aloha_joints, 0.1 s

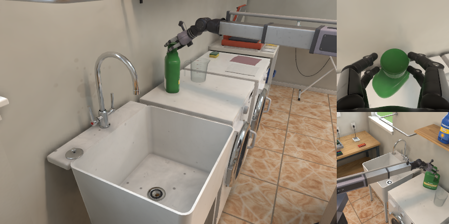R joints 57 176 197 3 -36 88, 629 -879 1116, 47 -67 -58, -83 -56 -2, 66, tips 18 -41 147, 18 41 147, -18 41 147, -18 -41 146. Torso joints 929. Camera 1083 472 1462, -27 -84 -48, -95 30 1
[0.994, 0.176, 0.197, 0.044, -0.621, 1.536, 0.52, 0.018, -0.041, 0.147, 0.018, 0.041, 0.147, -0.018, 0.041, 0.147, -0.018, -0.041, 0.146, 0.929]

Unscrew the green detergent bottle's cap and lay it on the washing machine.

[0.930, 0.180, 0.201, -0.392, -0.682, 2.069, 0.52, 0.018, -0.042, 0.147, 0.018, 0.041, 0.147, -0.018, 0.041, 0.146, -0.018, -0.041, 0.146, 0.930]
